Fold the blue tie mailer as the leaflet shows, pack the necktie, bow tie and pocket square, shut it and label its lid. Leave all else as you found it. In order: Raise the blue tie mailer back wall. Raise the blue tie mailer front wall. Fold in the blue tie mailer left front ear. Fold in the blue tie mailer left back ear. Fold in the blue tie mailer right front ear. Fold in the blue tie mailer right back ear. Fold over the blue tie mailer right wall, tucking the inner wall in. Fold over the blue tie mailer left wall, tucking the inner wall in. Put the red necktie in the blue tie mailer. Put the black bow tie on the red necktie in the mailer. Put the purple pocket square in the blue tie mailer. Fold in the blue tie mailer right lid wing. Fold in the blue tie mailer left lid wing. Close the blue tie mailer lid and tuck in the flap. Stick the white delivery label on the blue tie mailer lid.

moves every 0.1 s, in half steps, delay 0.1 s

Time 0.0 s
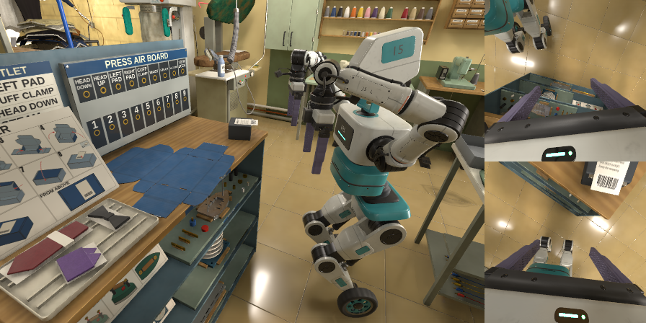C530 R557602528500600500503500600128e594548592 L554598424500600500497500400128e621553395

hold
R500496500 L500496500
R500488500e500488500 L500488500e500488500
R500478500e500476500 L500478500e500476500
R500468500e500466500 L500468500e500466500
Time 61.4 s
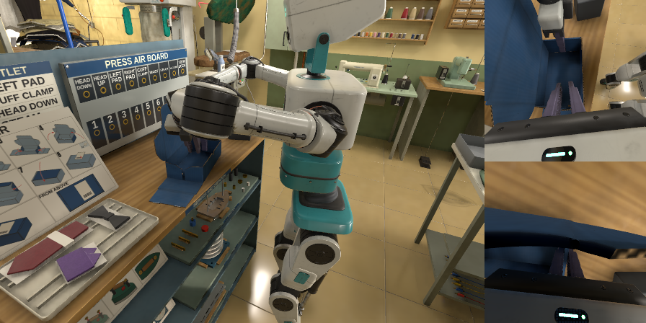C530 R461628500500600500521500598009e509551557 L459607458498581559600505497007e485535350

L521496545522488500500
L511500532517490501500
L510500531515490501500e500472522
L514500531514492498500e501464531
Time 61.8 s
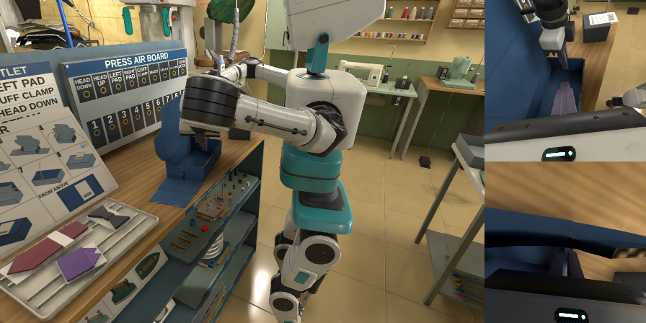C530 R461628500500600500521500598009e509551557 L463606469489568572599505510000e485530353

L524504533514496498500e486526507
L518504533515492501500e473598478
L503502535519484502500e473616478
L504502544523482502500
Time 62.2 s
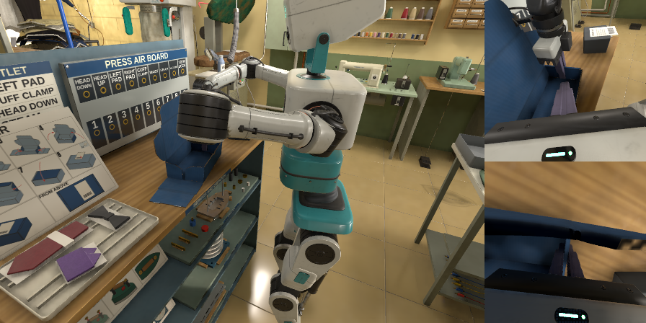C530 R461628500500600500521500598009e509551557 L467606476485561578599504516000e482538353

L509502551523484502500
L511502552523484502500
L511506565521488501500e483600545
L509514579515492501500e480582570
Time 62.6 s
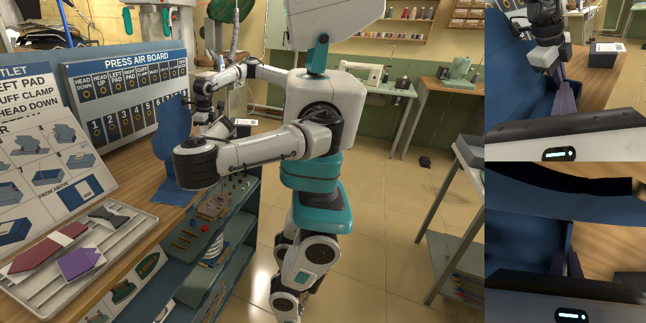C530 R461628500500600500521500598009e509551557 L469607490474545585596500529000e476568358

L506512563508494502500e486556562
L503506530
L500502509502500501500
L499502502
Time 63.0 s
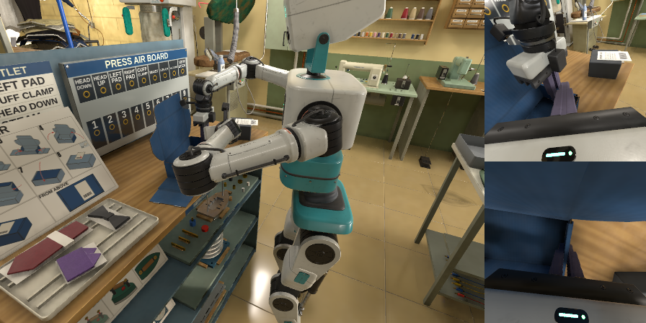C530 R461628500500600500521500598009e509551557 L470609498472542586595500531000e474576367

hold
hold
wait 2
L502500501
hold
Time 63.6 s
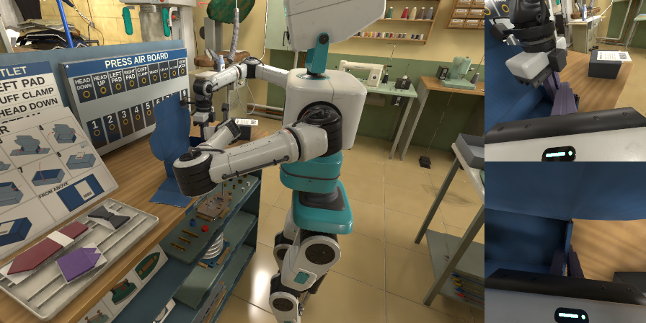C530 R461628500500600500521500598009e509551557 L470609498472542586595500531000e474576367

hold
hold
R500504500500500500509 L500510500
L498520499e507526499
L498522499e510532498
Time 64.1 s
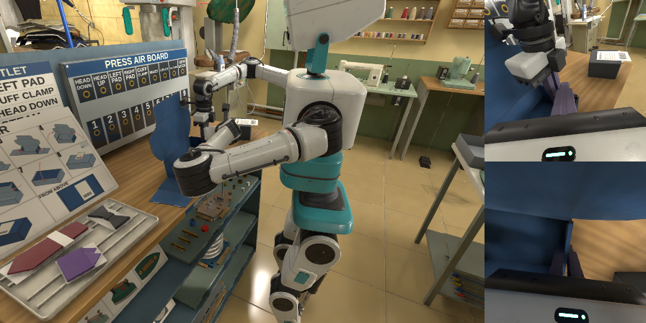C530 R461628500500600500521500598009e509551557 L471610499472542586595500531000e474577367

L499522497e511530496
L500524496e512528494
L498530495e511526496
hold
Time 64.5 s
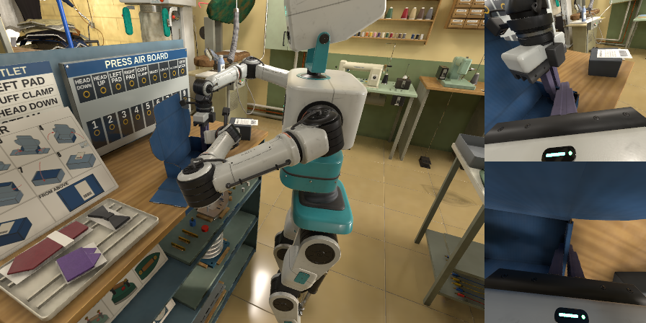C530 R461629500500600500521500598009e509551557 L471612498472540587595500531000e477583365

L497532496
L497530496
L497526496
R500502500500500500509 L498502499e494492508
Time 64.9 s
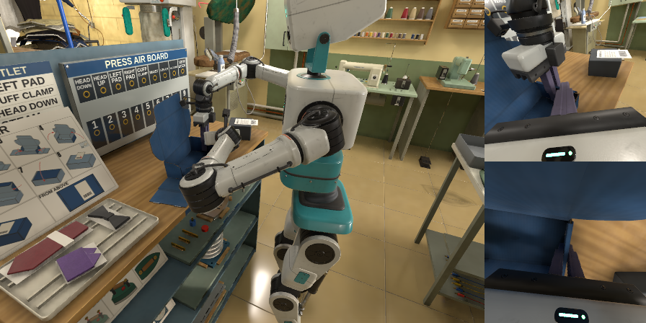C530 R461629500500600500521500598009e509551557 L471612498472538588595501530000e478585365

L498474495e489474504
L489458453e504452455
L480466406497502501500e527438400
L482482403493510506500e534420401
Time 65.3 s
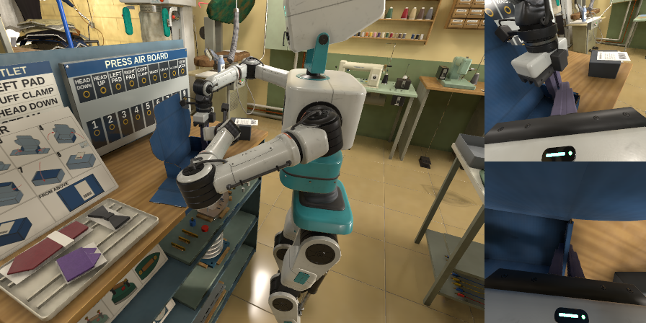C530 R461629500500600500521500598009e509551557 L469606491472542586595500531000e480577354

L485490424489520510500e529400425
Re500502500 L484492435486526511500e528388447
L486494449487522509500
L489494466490516506500
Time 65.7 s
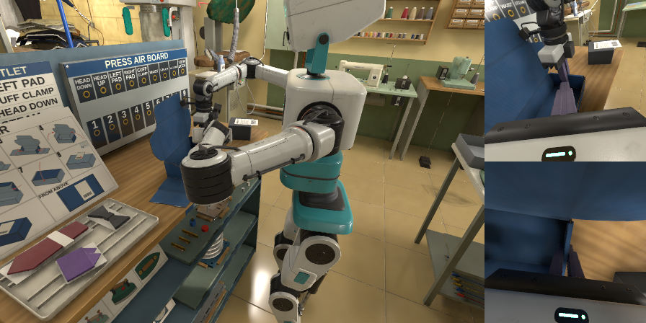C530 R461629500500600500521500598010e509551557 L466604475480547586598508518000e485560343

L491500476490514506500e510426502
L492500480492514507500
L489498481492514507500e508480497
L492496480492514507500
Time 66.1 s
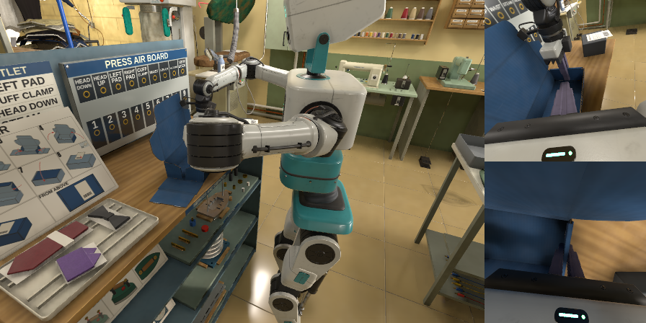C530 R461629500500600500521500598010e509551557 L464604469487551585599514506000e488545342

L496498480492514507500
L497500479492514507500
L494500480493514506500e505528489
L493500477490516506500e504526491
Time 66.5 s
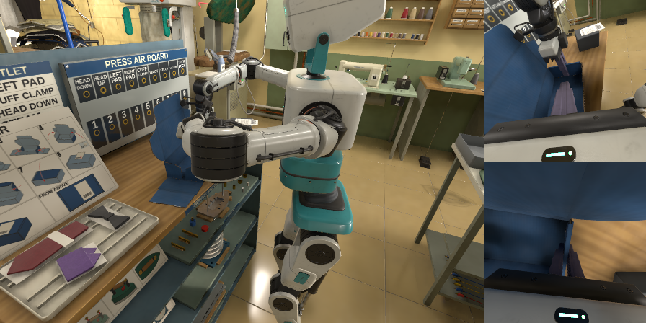C530 R461629500500600500521500598009e509551557 L463603464494556582598520493000e490550338

L485502453479534517500e501526494
L476502420469556527500e497512501
L471504402465568532500
R500502500 L470504400462572533500
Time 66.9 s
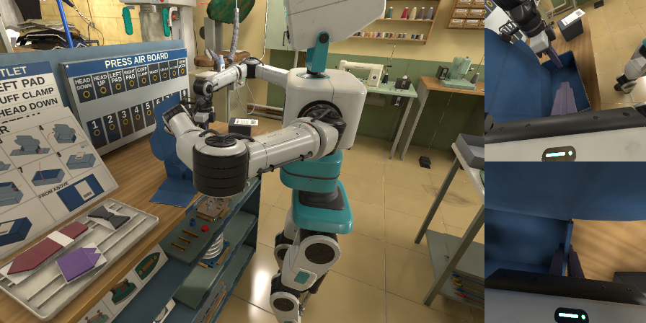C530 R461629500500600500521500598010e509551557 L459603453506568573589529466000e490553337

L467510400460572534500
L466516400459570536500
L465524401459570536500e485470526
L464532403459570536500
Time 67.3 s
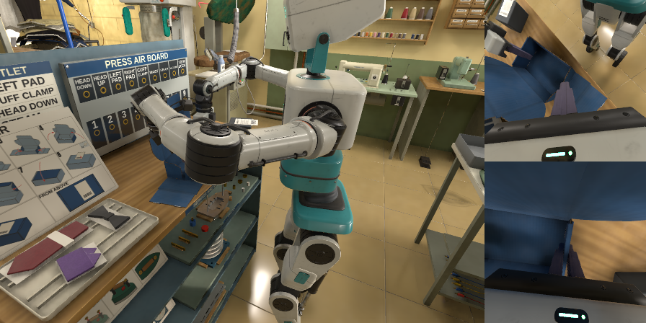C530 R461629500500600500521500598010e509551557 L452605428518590539542529414000e486548343

L461544409459570536500
L460556417459568536500
L464574436469550527500
L470586457482528514500
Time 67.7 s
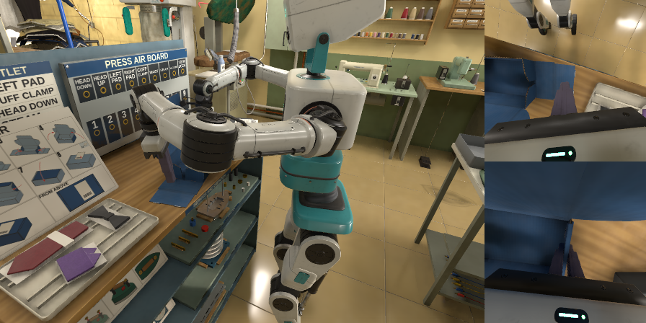C530 R461629500500600500521500598010e509551557 L444616409504600504488505401000e485548345

L479566475492512507500
L490534489
L497512496
L498502499
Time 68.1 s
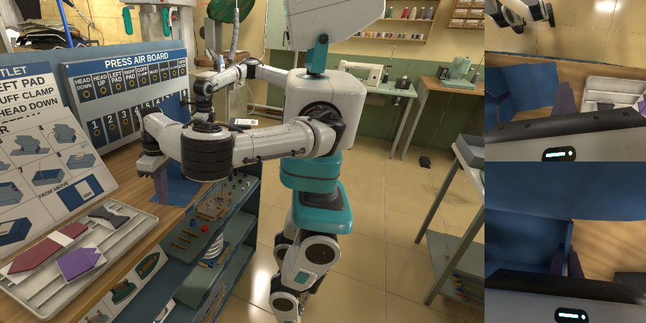C530 R461629500500600500521500598010e509551557 L441628404500600499480499402000e484552345

hold
hold
L500454500e504472500
L502408501e505458503
L510396507
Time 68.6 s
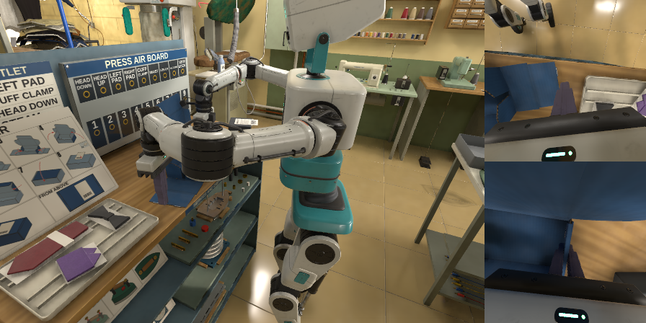C530 R461629500500600500521500598010e509551557 L440621404500600499480499402000e485547344

L518410518502496496500
L531438550513474486500
L543468582528448473500
L544488598536434466500e493512506
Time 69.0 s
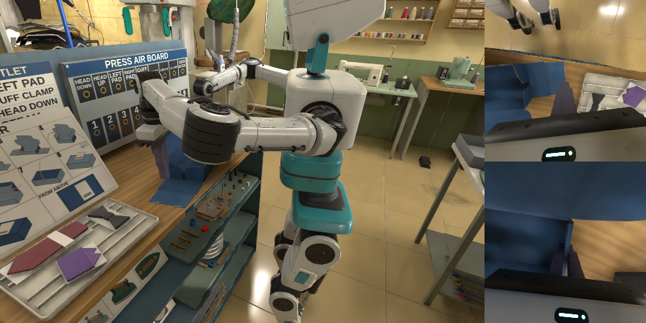C530 R461629500500600500521500598010e509551557 L446604412506600507494507400000e485543347

L541496601539430465500e501514494
L537498604540428466500
L537500604541428464500
L535502603541428464500
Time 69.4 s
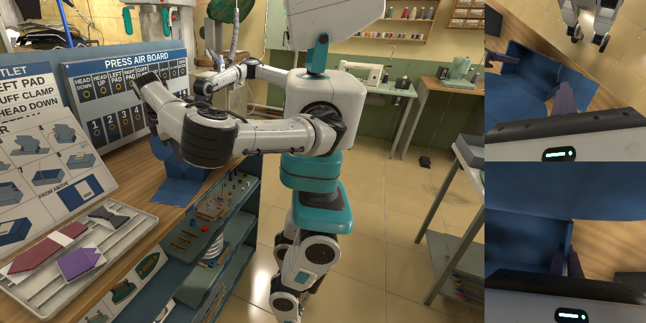C530 R461629500500600500521500598010e509551557 L455603435517589542550529418000e485548344

L533504604541428464500
L532506606541428464500e515522478
L528508600540430468500
L521504572531450477500
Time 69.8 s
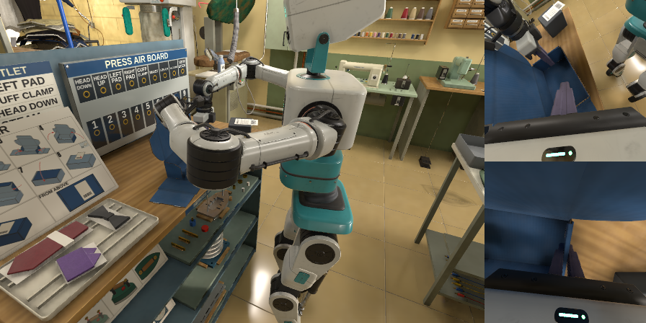C530 R461629500500600500521500598010e509551557 L461603455509571570587529460000e487552340

L513500542520470485500e499490502
L509502528513478491500e497480507
L507504528511482492500e492474516
L505504527511482492500e491476520
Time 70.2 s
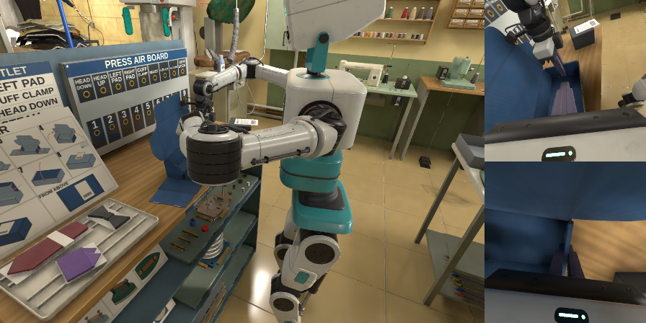C530 R461629500500600500521500598010e509551557 L465604468494557582598520493000e487549342

L507502528511482492500e489482519
L512504526510484489500e488508512
L514504531510482489500e485550508
L511506538511478490500
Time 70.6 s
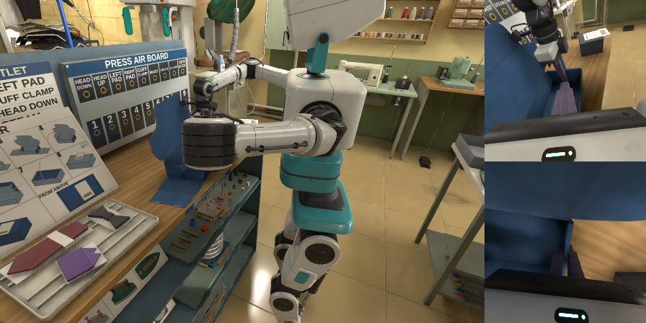C530 R461629500500600500521500598010e509551557 L467605474487551585599513507000e484551345

L506504543513476491500
L504504542514476489500
L506504543514476489500
L509506555511482492500
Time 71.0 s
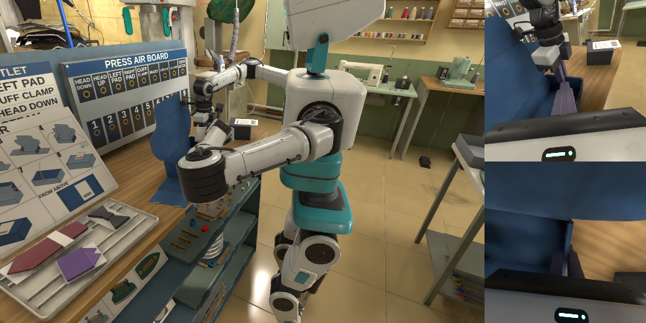C530 R461629500500600500521500598010e509551557 L468606483476545586597503525000e480573352

L511514580506490496500e473558585
L510516578
L507510541
L501506507
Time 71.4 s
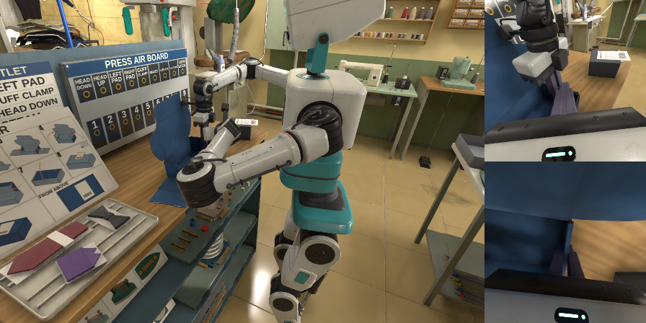C530 R461629500500600500521500598010e509551557 L470609498472542586595499532000e476582365

L499514497
L500522500
L501522498
L500520496
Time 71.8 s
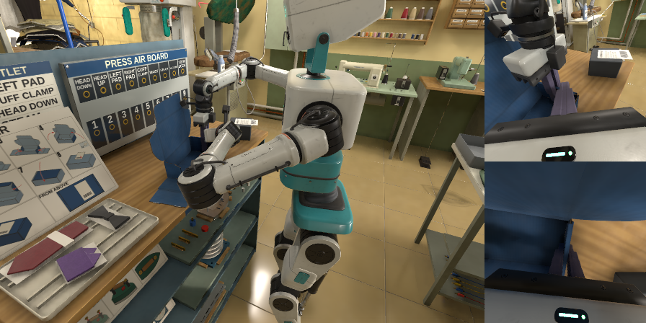C530 R461629500500600500521500598010e509551557 L471612499471542586595500532000e477585366

L499526493
L498530495
L496530494
hold
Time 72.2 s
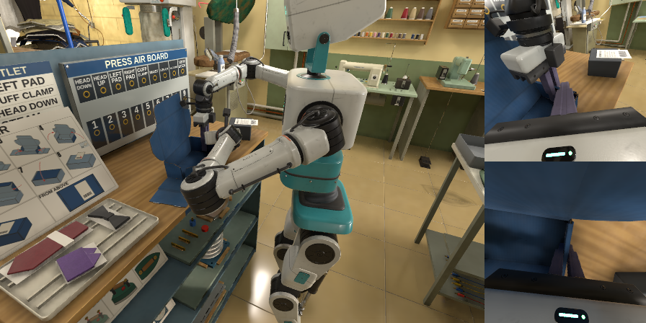C530 R461629500500600500521500598010e509551557 L471612499472539588595500531000e478587365

hold
hold
R500500500498500499506
hold
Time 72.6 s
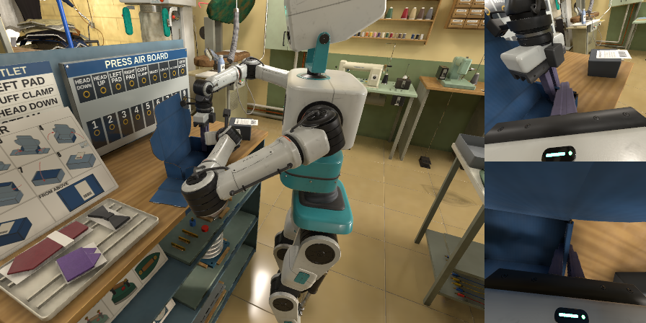C530 R461629500500600500521500598010e508552557 L471612499472538588595500531000e479588365

hold
R499500502500500500500
hold
hold
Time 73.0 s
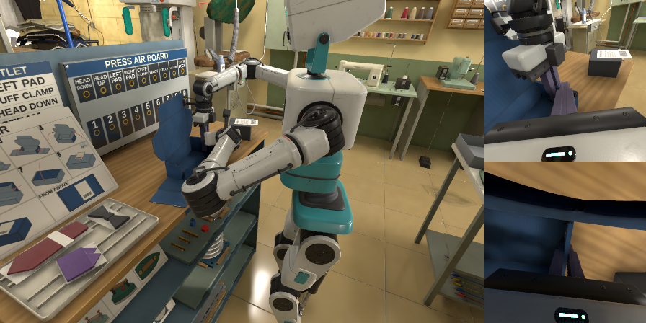C530 R461629500500600500521500598009e509552557 L471612498471539588595500531000e479588365

L497528496
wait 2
L497498501
L495472496
L489456453
R500500500 L481466405497502501500
